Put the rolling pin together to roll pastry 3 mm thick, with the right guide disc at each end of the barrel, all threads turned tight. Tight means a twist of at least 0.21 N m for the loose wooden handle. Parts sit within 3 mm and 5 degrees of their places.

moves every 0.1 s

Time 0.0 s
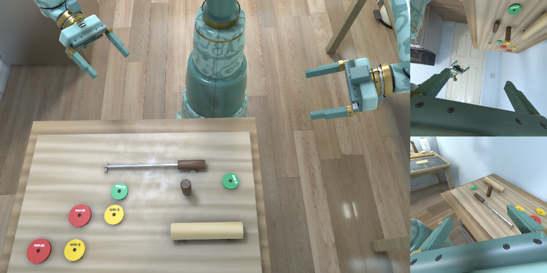C567 R438666372565546439446471421110e426602462 L560648339409542503492490401110e602600404

hold
B502500505
B507498516
B515497532
B521496547
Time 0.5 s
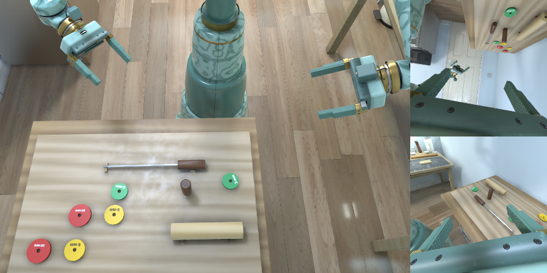C567 R441666364569545443451471418110e425602455 L566648339409542497499489401110e603600406

B527496558
B529495564
B530495565
B528495562
B525496554
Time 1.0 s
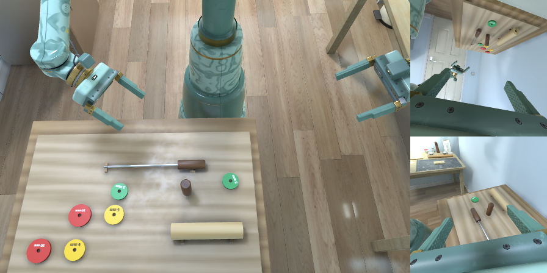C567 R457666334580546460471471409110e421602421 L584648337412542477521490403110e605600412

B519496542
B512497527
B505499512
hold
hold
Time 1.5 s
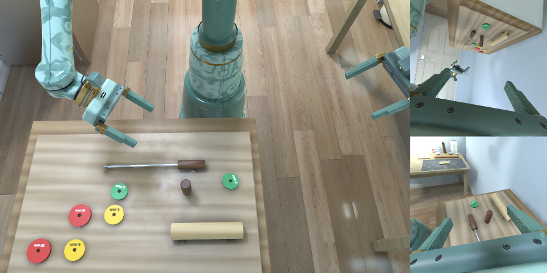C567 R463666327582546466477471407110e421602407 L590648338414542471527490404110e606600414

hold
R500500499 L500500499
hold
hold
hold
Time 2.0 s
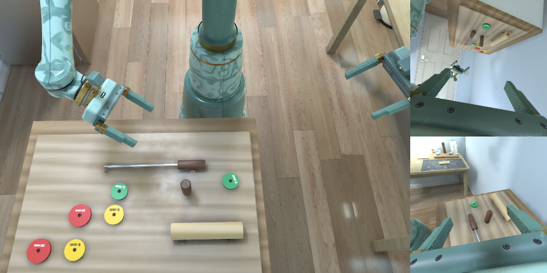C567 R463666327582546466477471407110e421602407 L590648338414542471527490404110e606600414

R500499501 L499499501
R498497498500501500500 L492499499
R495495495501502500500 L481498496
R491491491502504500500 L465496494501502499500
R488488487504506500500 L451494492501503498500
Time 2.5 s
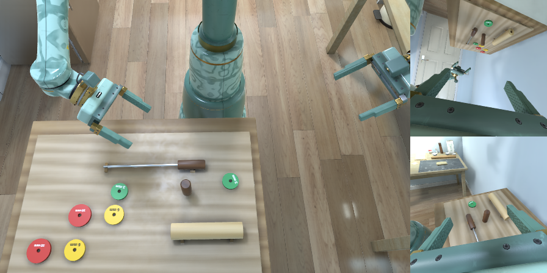C567 R462664325581546464474473407110e420602407 L582648337414542472526490404110e603601416

R486485484505509501500 L442494491502503497500
R485485484506511501493 L440494490502504496490e474510498
R485484484506512501500 L439493490502505496500e472508493
R484485483507513501485 L439493490502505496487e473506489
R484485482508514501500 L439494490503505496500e474503486
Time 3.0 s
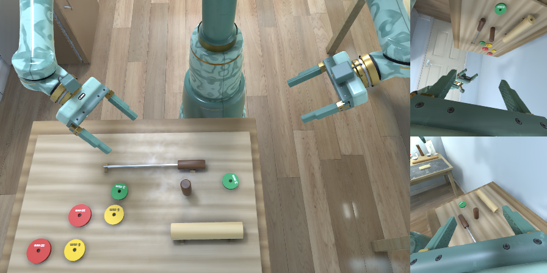C567 R453655316571553454455483412093e414598408 L548644331415550481517493402087e590606414

R484485483508515501489 L439494490503505496486e473502483
R484485484508515501500 L439493490503505496500e472500481
R484485484508514501491 L439493491502505495488e471498479
R484484484507513501500 L439493490502505495500e469496477
R484484484507513501496 L439494490502504496493e467493476
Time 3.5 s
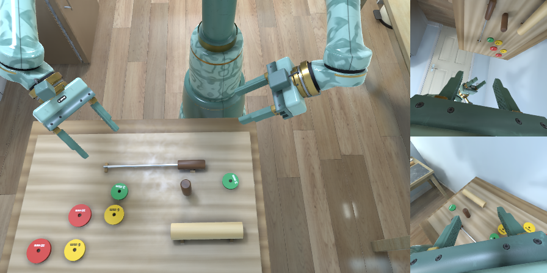C567 R446648308559560446436493423073e406593406 L519642326418556491509496400061e575605403

R484485484506512501500 L440494490502504497500e467490475
R484485484505510500500 L440493490502504497500e475486471
R486486486504508500500 L443493491502503497500e485484469
R488487488503506500500 L451494492501502498500e490482470
R491490491502504501500 L465496494e493485477
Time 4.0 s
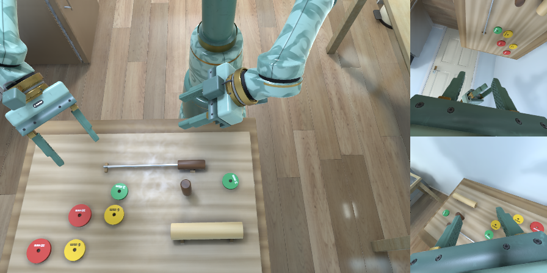C567 R437640300549566442424499435069e401590402 L487638321421561498502500400054e563598388

R495493494 L478497496500500500500e496489484
R498496498 L491499498e500495492
R500498500 Le501498497
hold
hold
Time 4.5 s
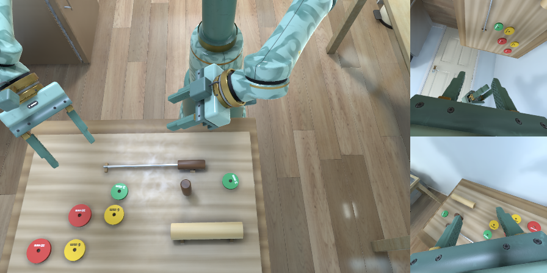C567 R436639299548566442423499436069e400589401 L483638320421561498502500400054e562595383

hold
R500502500 L500502501
R500506500e496502498 L500505501e500506501
R500510500e493504497 L500510500e500512500
R500514501e492509498 L500514500e500516500
R500517501e494513498 L500517500e500519500
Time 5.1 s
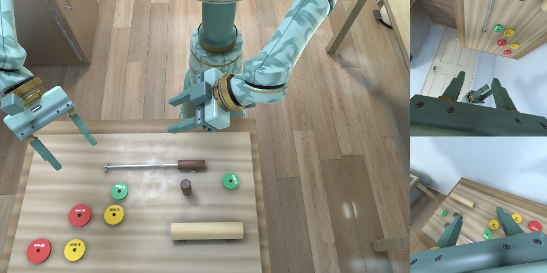C567 R436643299548566442423499436069e398591400 L483642320421561498502500400054e562599384

R500521500e495516498 L500521500e499521500
R500525500e496518497 L500525501e498522500
R500527500e498519497 L500527501e498521500
R500524500e498519498 L500524500e499521500
R501520500e497518499 L500521500e500521500
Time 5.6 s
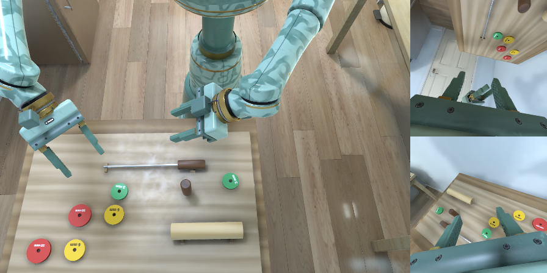C567 R436656298548566442423499436069e397600399 L483655320421561498502500400054e561610384

R501520501e497518499 L501520500e500522500
R500521501e497518499 L501521500e500522500
R500522501e497519498 L500522500e500522500
R500520500e497519499 L500521500e500522500
R500521500e498519499 L500521500e500522500
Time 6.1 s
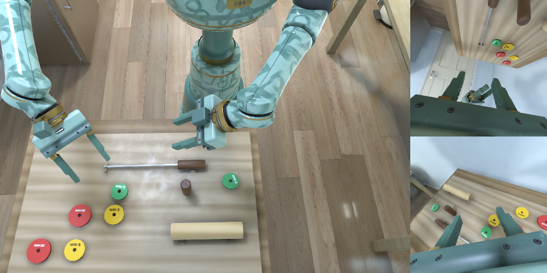C567 R436666299548566442423499436069e395610398 L483665320421561498502500400054e561621384

R500520500e498519499 L500520501e501522500
R500522501e498519498 L500522501e500522500
R500521501e498518498 L501521500e500522500
R500521501e498519498 L501521500e500522500
R500521500e498519498 L500521500e500522500
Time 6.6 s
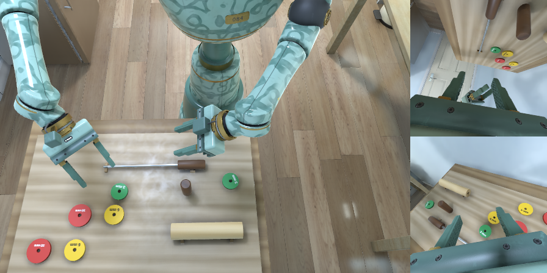C567 R436678299548566442423499436069e394620398 L483677320421561498502500400054e561632384

R501521500e498519498 L500521501e500522500
R501520500e498519498 L500520501e501522500
R500520500e498518499 L500521500e501522500
R500521501e498519499 L500521500e501522499
R500521500e498518498 L500520500e500522500
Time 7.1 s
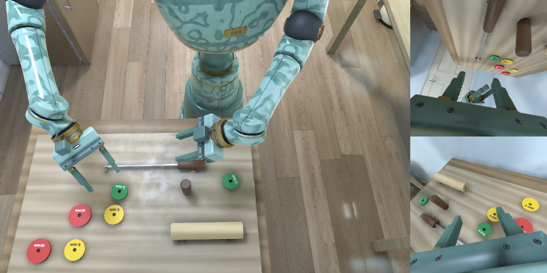C567 R436688299548566442423499436069e393630397 L483687320421561498502500400054e562644384

R500521500e498518498 L501521500e500522500
R500521500e498518498 L500521501e500522500
R500520501e498518499 L500521500e501522500
R500521501e498518498 L500521500e501522499
R500521500e498518498 L500520500e501522499
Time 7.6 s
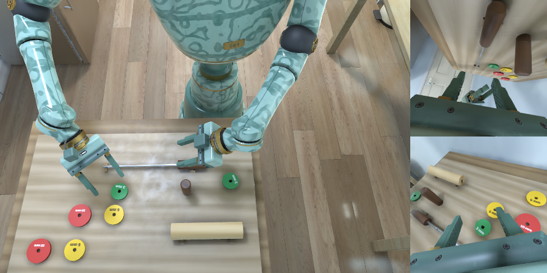C567 R436701299548566442423499436069e392639396 L483700320421561498502500400054e562655383

R500520500e497517498 L500519501e501523500
R500520500e497517497 L500520501e501523500
R500520500e497517497 L501521500e501523499
R500519500e496516497 L500519500e502523499
R500515500e495514498 L500515500e503523499
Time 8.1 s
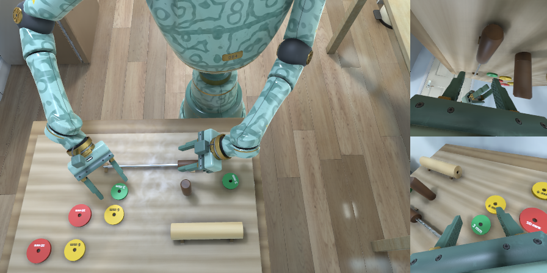C567 R436711299548566442423499436069e391648395 L483710320421561498502500400054e563667383

R500511501e495510498 L500512500e503519499
R500507501e496504497 L501508500e502512499
Re498500497
hold
L500500501
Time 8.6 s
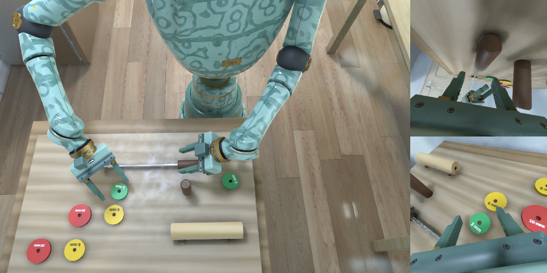C567 R436714299548566442424499436069e389650394 L483713320421561498502500400054e564673383

hold
hold
R502505499 L502506500
R504511499501500499500 L503512500500499500500
R505516499 L503517500
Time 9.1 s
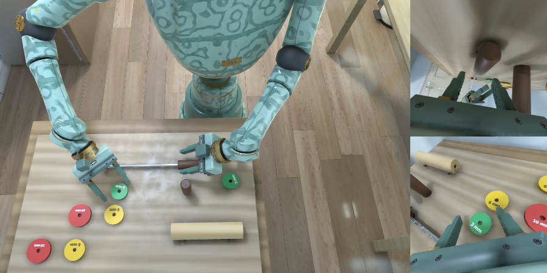C567 R437718298548566443423500436069e390652393 L484717320421561498503500400054e563673383

R504519500 L503519500
R502516500 L502516500
R500510500 L500511500e500498497
R500505501
hold
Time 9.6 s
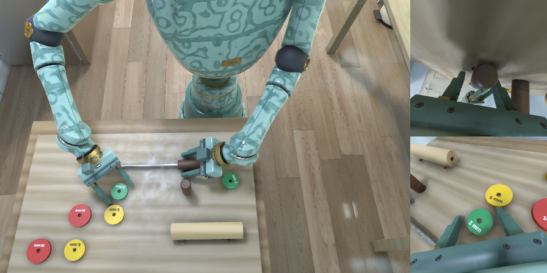C567 R438724298548566443423501436069e393656393 L484723320421561498503500400054e562672383

hold
R500499500500500500460 L501500500500500500460
R500499500500500500460 L501500500500500500460
R500499500500500500460 L500500500500500500460
R500500500500500500490
R500500500500500500490
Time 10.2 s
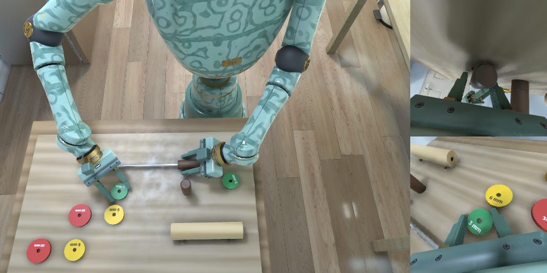C567 R438723298548566443423501436048e393656392 L484723320421561498503500400043e562672383

R500500501500500500490 L500500500500500500471
hold
hold
hold
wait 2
R500491499
